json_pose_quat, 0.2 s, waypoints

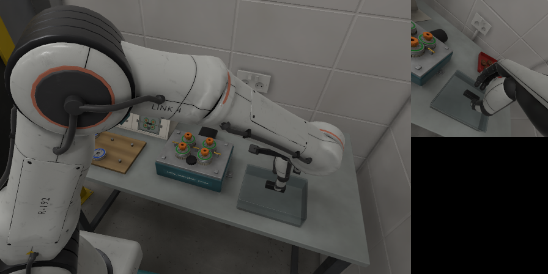R 428 -453 110, 0 0 -100, 99 -13 0, 40, tips 21 36 176, 34 97 178, 9 97 178, -14 57 94, -30 56 85. Base. Camera -70 -294 699, 72 10 -68, 18 -98 4
{"arm": {"position": [0.428, -0.453, 0.110], "rotation": [0.000, 0.752, 0.660, -0.003], "gripper": 0.040, "thumb": [0.021, 0.036, 0.176], "index": [0.034, 0.097, 0.178], "middle": [0.009, 0.097, 0.178], "ring": [-0.014, 0.057, 0.094], "little": [-0.030, 0.056, 0.085]}, "base": [0.000, 0.000, 0.000]}

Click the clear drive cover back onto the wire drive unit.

{"arm": {"position": [0.428, -0.453, 0.108], "thumb": [0.021, 0.035, 0.176], "little": [-0.031, 0.056, 0.084]}}
